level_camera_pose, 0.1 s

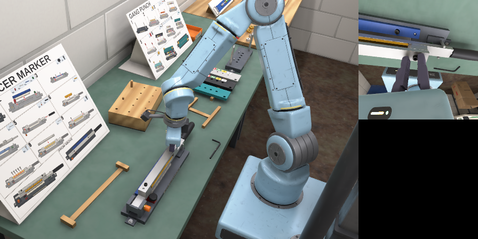R 45 770 851, 0 100 0, 4 0 100, 16. Base. Camera 1717, 5 62 78, 100 -9 0
R511692463500600500504500600016 B500500500

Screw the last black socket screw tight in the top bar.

R511693463500600500503500600000
